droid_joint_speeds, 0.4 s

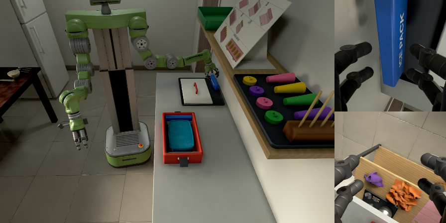R joints 2 12 53 52 145 118 -50, 666 -195 951, 37 7 -93, -91 -17 -38, 76, tips 18 -46 147, 18 46 146, -18 46 146, -18 -46 146. L joints 97 23 47 30 24 -87 10, -6 846 882, -8 43 -90, -16 -89 -42, 46, tips 18 31 147, 18 -31 147, -18 -31 147, -18 30 146. Torso joints 691. Base. Camera 1472 103 1796, -75 16 -64, 20 98 1

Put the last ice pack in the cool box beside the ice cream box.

[0.00, 0.00, 0.00, 0.00, 0.00, 0.00, 0.00, 0.39, 0.000, 0.000, 0.000, 0.000, 0.000, 0.000, 0.000, 0.000, 0.000, 0.000, 0.000, 0.000, 0.00, 0.37, -0.42, -0.20, -0.11, 0.32, -0.14, 0.64, 0.000, 0.000, 0.000, 0.000, 0.000, 0.000, 0.000, 0.000, 0.000, 0.000, 0.000, 0.000, 0.000, 0.000, 0.000, 0.000]
